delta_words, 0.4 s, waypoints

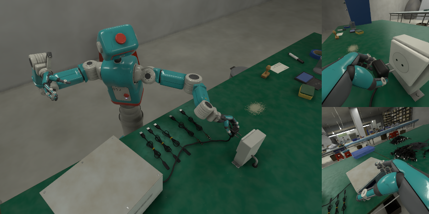R -349 452 560, 90 36 -25, -27 0 -96, 63, tips 10 -8 81, 14 69 82, 3 70 83, -8 70 80, -19 69 68. L 306 664 542, 47 67 -57, -79 3 -61, 31, tips 9 -9 82, 13 -50 83, 3 -50 83, -8 -50 80, -18 -46 72. Camera 760, 0 70 72, 100 0 0

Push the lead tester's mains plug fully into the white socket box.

R right 0 L right 6 down 1 near 6 tipnear 1 cw 1 tipright 3 close 15t501477494i500512497m501506499r500505499l500500500
